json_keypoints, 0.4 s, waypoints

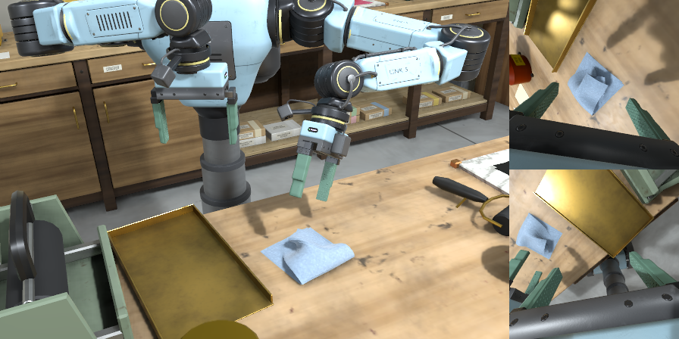R 418 59 213, 0 0 -100, 0 -100 0, 110. L 396 250 93, 48 -22 -85, -77 36 -53, 110. Camera 1171 275 560, -87 -14 -47, -13 99 -5
{"right": {"points": [417.7, 58.9, 333.4, 417.8, 123.9, 213.4, 417.6, -6.1, 213.4]}, "left": {"points": [338.3, 276.5, 195.0, 345.7, 273.7, 58.7, 445.6, 226.4, 127.1]}}

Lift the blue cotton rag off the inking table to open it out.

{"right": {"points": [417.7, 59.0, 333.2, 417.7, 124.0, 213.2, 417.6, -6.0, 213.1]}, "left": {"points": [335.6, 279.7, 177.4, 365.7, 265.3, 54.4, 429.5, 235.4, 103.5]}}
